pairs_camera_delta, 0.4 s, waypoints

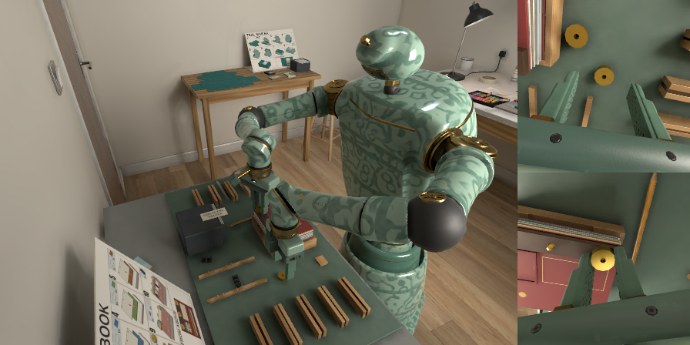R 4 103 955, 2 84 54, -75 -35 57, 24. L 62 236 813, 2 84 55, 40 50 -77, 55. Base. Camera 699, -2 -84 -54

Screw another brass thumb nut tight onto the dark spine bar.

R: position x=-3 y=-1 z=+0 rotation rx=+0.9 ry=+47.4 rz=+30.6 grip=-24 | L: position x=+0 y=+0 z=+0 | base forward=+0 left=+0 turn_left=+0.0
